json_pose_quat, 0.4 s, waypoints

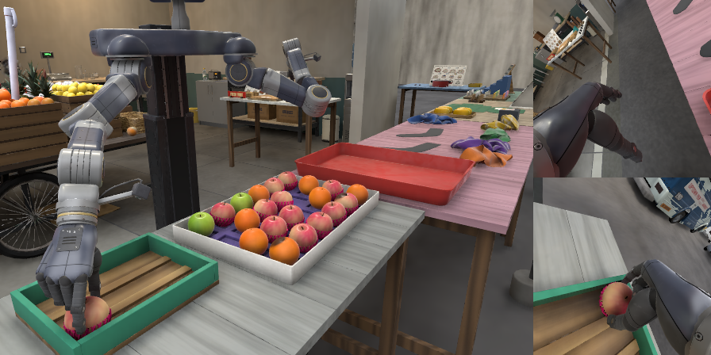R 669 -565 867, 1 -1 -100, 83 -56 2, 41, tips 15 8 124, 15 83 125, 6 45 63, -10 43 56, -22 42 50. L 43 577 1069, 0 0 -100, 50 -87 0, 96, tips 15 12 123, 21 -106 124, 4 -106 125, -13 -107 122, -28 -104 102. Base. Camera 1243 -681 1257, -72 62 -31, 66 75 -1
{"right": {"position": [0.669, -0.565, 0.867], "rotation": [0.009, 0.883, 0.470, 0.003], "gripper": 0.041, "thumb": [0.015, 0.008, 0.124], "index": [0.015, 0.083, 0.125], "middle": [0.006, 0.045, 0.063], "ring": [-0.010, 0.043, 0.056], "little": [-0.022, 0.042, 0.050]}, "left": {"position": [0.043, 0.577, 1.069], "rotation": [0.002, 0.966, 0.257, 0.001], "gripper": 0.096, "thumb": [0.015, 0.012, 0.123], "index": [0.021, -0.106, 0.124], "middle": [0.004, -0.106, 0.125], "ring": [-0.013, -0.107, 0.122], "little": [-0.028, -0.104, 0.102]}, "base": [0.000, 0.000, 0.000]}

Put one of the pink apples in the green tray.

{"right": {"position": [0.669, -0.566, 0.860], "rotation": [0.009, 0.883, 0.470, 0.004], "gripper": 0.043, "thumb": [0.014, 0.006, 0.124], "index": [0.015, 0.085, 0.126], "ring": [-0.011, 0.043, 0.056]}}
